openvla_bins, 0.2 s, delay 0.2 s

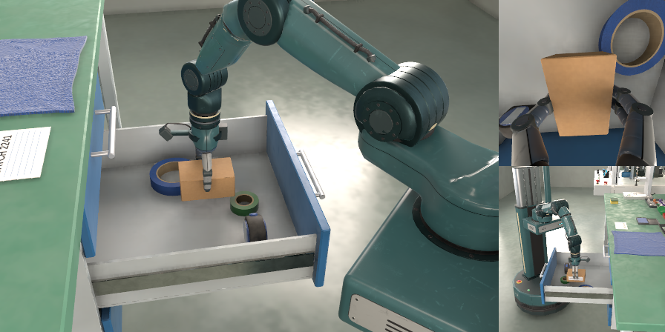R -92 15 1113, -4 81 59, -15 -59 80, 65, tips 0 -41 122, 10 39 123, -10 39 123. Camera 751, 0 -81 -59

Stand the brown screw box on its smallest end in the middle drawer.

119 140 122 128 128 128 122 128 128 128 128 128 128 128 128 128
